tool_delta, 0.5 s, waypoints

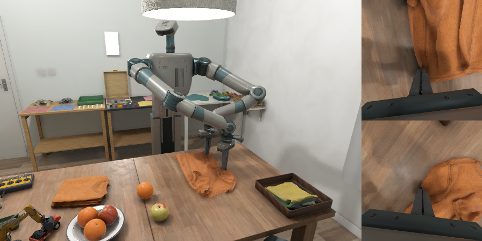R 263 685 1176, -3 100 -3, -64 -4 -77, 2. L 183 694 1383, -3 100 -1, -96 -3 -29, 3. Base. Camera 712, 0 32 95, 100 0 0

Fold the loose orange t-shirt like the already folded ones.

R507526459504500514498 L499506483504500499497 B500500500
